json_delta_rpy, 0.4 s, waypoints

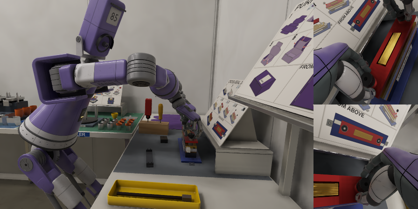R 574 -56 115, 0 -1 -100, 86 -51 1, 33, tips 16 22 125, 24 71 125, 6 70 125, -10 40 66. L 574 145 114, 0 1 -100, -81 59 1, 33, tips 15 -23 125, 24 -71 126, 6 -71 125, -10 -40 66. Base. Camera 460 -887 382, -6 99 -16, 100 6 2

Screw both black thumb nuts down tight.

{"right": {"position": {"x": 0.0, "y": -0.9, "z": 0.1}, "rotation": {"roll": 0.5, "pitch": 0.1, "yaw": 40.4}, "thumb": {"thumb_x": 0.4, "thumb_y": -0.5, "thumb_z": -0.1}, "index": {"index_x": 0.0, "index_y": 0.1, "index_z": 0.0}, "middle": {"middle_x": 0.0, "middle_y": -0.1, "middle_z": -0.1}, "ring": {"ring_x": -0.2, "ring_y": -0.2, "ring_z": -0.6}}, "left": {"position": {"x": 0.9, "y": -1.1, "z": 1.2}, "rotation": {"roll": -0.6, "pitch": -0.2, "yaw": 40.5}, "grip": 0.35, "thumb": {"thumb_x": 0.1, "thumb_y": 0.1, "thumb_z": 0.0}, "index": {"index_x": -0.1, "index_y": -0.6, "index_z": -0.1}, "ring": {"ring_x": 0.0, "ring_y": 0.1, "ring_z": 0.3}}, "base": {"forward": 0.0, "left": 0.1, "turn_left": 0.0}}
